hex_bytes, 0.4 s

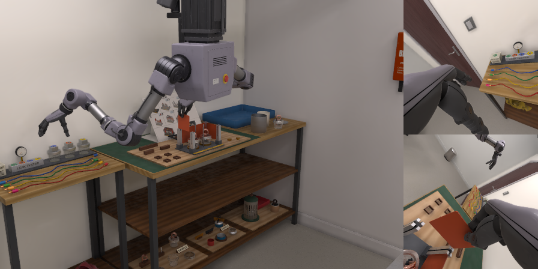R -122 644 2659, -33 92 21, -70 -9 -71, 0, tips 15 39 124, 21 50 126, 5 50 125, -12 43 55, -28 41 51. L -707 570 1990, -9 99 9, 100 9 2, 96, tips 15 12 123, 26 -105 124, 5 -106 125, -16 -106 122, -40 -102 103. Base. Camera 897, 0 28 96, 100 0 0

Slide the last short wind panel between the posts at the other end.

8647858147A67F9719FFF800800800800800800800800800800800800800800800800800800800800800000800800800800800800800800800800800800800800800800800800
